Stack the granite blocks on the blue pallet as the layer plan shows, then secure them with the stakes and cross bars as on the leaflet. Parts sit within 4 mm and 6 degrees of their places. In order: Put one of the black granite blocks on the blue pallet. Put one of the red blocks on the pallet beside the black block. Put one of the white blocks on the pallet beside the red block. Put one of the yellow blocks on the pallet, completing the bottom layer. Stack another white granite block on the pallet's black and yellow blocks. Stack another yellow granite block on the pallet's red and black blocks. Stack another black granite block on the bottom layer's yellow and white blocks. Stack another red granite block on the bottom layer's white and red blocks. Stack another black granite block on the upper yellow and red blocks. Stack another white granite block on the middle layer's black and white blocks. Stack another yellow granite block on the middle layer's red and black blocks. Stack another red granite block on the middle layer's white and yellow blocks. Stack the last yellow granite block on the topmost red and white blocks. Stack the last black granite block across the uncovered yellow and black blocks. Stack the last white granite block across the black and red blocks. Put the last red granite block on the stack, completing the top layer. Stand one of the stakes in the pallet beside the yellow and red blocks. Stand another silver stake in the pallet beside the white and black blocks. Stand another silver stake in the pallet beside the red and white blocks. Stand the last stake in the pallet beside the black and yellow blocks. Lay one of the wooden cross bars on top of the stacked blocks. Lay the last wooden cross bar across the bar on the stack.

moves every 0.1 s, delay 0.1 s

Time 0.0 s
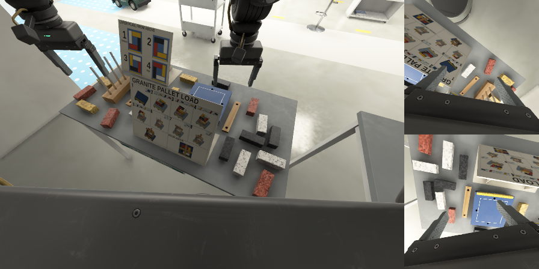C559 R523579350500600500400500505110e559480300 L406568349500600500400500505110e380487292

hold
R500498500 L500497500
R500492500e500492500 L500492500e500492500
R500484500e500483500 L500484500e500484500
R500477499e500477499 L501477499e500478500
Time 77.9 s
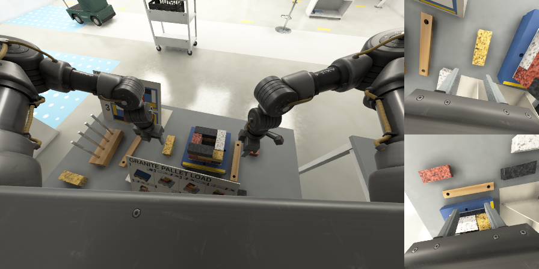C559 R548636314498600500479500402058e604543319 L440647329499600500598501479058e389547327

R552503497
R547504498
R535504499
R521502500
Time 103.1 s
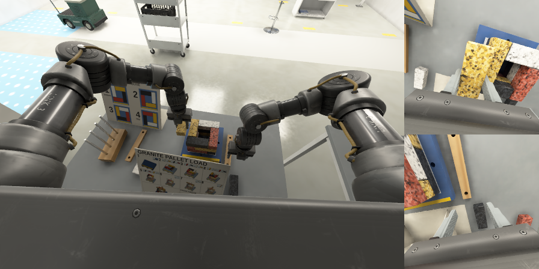C559 R542667310500600500599500485068e595570321 L476651354500600500599500487045e425554336

R507533458e505541485 L553498499500501500500e550503500
R501532459e497539487 L554499499e552503497
R495530462e489535490 L553498499501501500500e552503494
R492524469 L551498499501502499500e550503492
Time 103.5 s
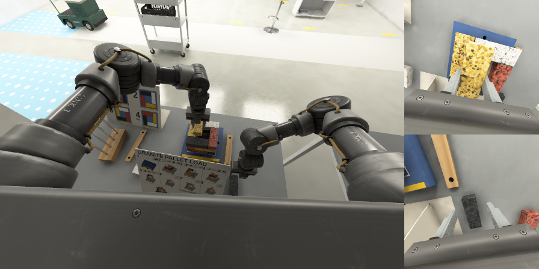C559 R542681293500600500599500485068e593586316 L498651354499600499599500486045e446556335

R493516480 L547499499e548503490
R496509489 L538500500e540503489
R498503495 L526500500e528503491
L514499500e516501495
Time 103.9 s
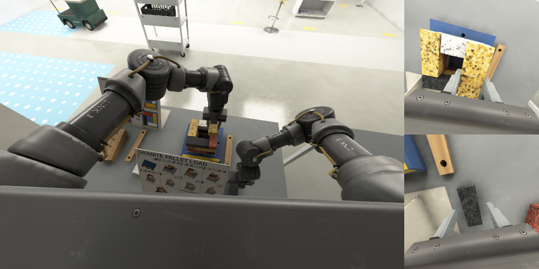C559 R540686287500600500599500485068e590592314 L514652354500600500599500485045e463558330

L504499499e506500499
Le500499501
L499498500500501500500
hold
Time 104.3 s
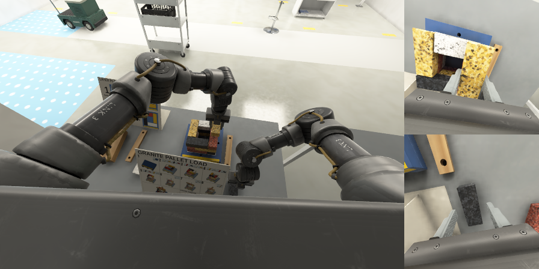C559 R540686287500600500599500485068e591592314 L516652353500600500599500484045e465558330

hold
hold
R501509500500501500500 L500505499
R501519501 L499512499501499500500
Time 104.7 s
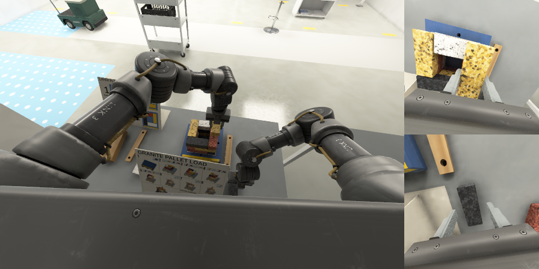C559 R540687287500600500599500484068e591593313 L516653354500600500599500484045e466559330

R501525500501501500500 L498514498
R500525500 L498511497
R500521499 L498507497
R500514500 L498503498
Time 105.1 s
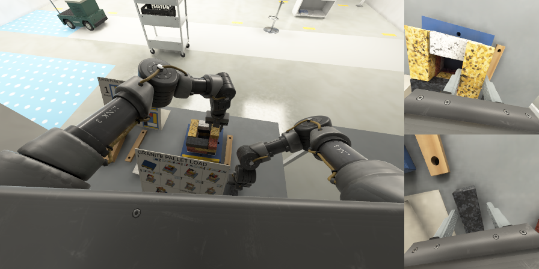C559 R540697287500600500599500484068e592599309 L515658353500600500599500485045e465563329

hold
R500501499
hold
R500500499500500501460 L500500499500500500513
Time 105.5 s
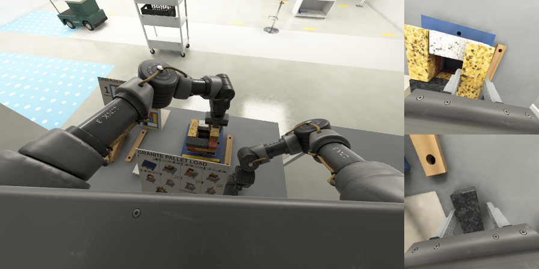C559 R541699287500600501599500484068e593600308 L515659353500600500599500485045e465563329

R500500500500500500460
R500500500500500500460
R499500500500500500460
R500500500500500500490
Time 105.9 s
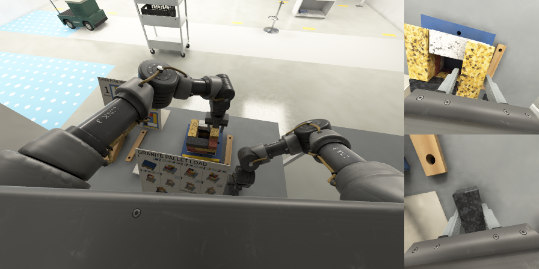C559 R541699288500600501599500484045e593600308 L515659353500600500599500485058e465563329

R500500500500500500490
R500499500500500500490 L500499500
R500493500 L499493500
R500484501 L499485500
R500469503 L497475500
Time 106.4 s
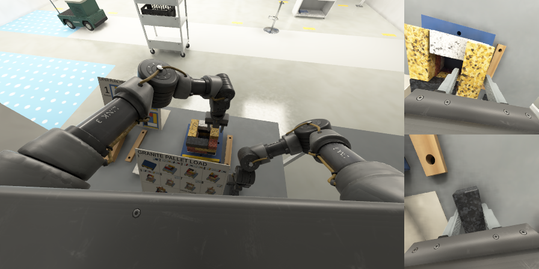C559 R541698288500600501599500484045e593599309 L515657352500600500599500485058e464561330

R500456506e497471520 L493469499500500500510
R500447507e495463524 L481473499500501500500
R501444508e494459523 L468483500e467479510
R501444508e493454522 L454491500500501500500e457480510
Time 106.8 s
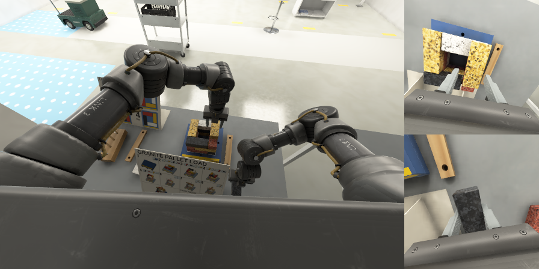C559 R541679290499600501599501484045e591585318 L509646353500600501599500484068e454552334

R500445509e488442524 L446496498499501500500e448486509
R501447509e488438520 L443499497499502500500e445493506
R501450512e496443512 L443500497e445495502
R501461521499500500500e510456503 L444501496500501500500e447497500
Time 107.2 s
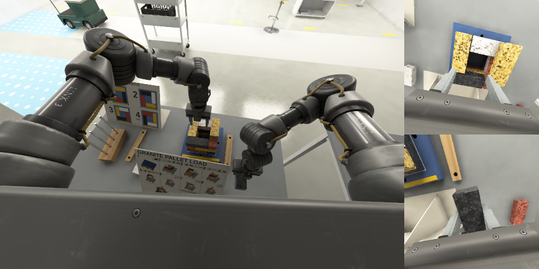C559 R542656294500600501599500484045e589561325 L487644352500600500598500482068e432547337

R501473533e517466498 L444501495500501500500e448496497
R498484544e516474497 L445501493500502500500e447501492
R493488552 L444501492
R483490552 L444502489499501500500
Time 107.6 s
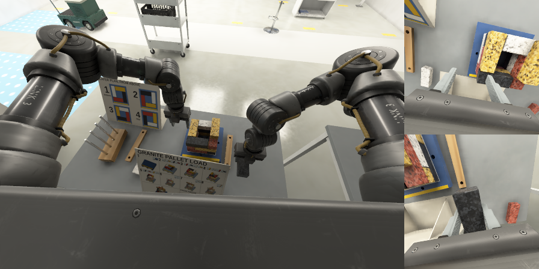C559 R541646309500600500599500484045e594550324 L463644350500600501598500480068e408547334

R474490549 L443501486499501501500
R465490541 L445501482500502500500
R459491536 L447501479500502500500
R454493530 L449500475
